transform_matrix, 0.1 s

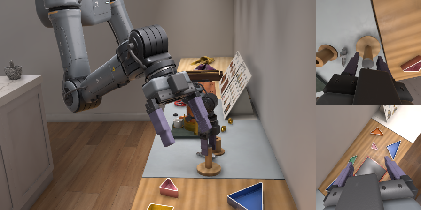R 407 -597 476, 39 -38 -84, -70 -72 0, 94. L 454 123 102, 0 0 -100, -50 -87 1, 54. Base. Camera 446 -1285 758, -13 94 -30, 99 12 -5
right matrix: 0.604 -0.695 0.391 0.407 -0.584 -0.719 -0.378 -0.597 0.543 0.000 -0.840 0.476; gripper: 0.094
left matrix: 0.866 -0.499 -0.003 0.454 -0.499 -0.866 -0.005 0.123 0.000 0.005 -1.000 0.102; gripper: 0.054
base: 0.000 0.000 0.000

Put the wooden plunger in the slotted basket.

right matrix: 0.604 -0.695 0.391 0.407 -0.584 -0.719 -0.377 -0.597 0.543 -0.001 -0.840 0.475
left matrix: 0.867 -0.499 -0.001 0.454 -0.499 -0.867 -0.005 0.124 0.002 0.004 -1.000 0.098
